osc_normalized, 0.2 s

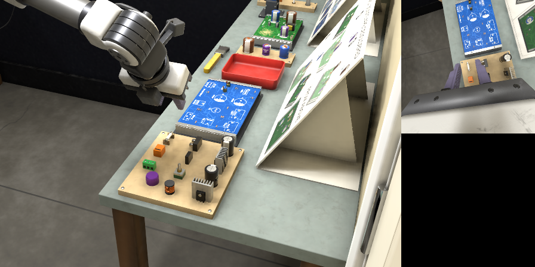R 690 52 118, 50 29 -82, 50 -87 0, 34. Base. Camera 217 -598 612, 53 62 -58, 77 -64 1

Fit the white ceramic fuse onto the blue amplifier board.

[0.012, 0.046, -0.133, -0.019, -0.003, 0.000, 0.68, 0.000, 0.000, 0.000]
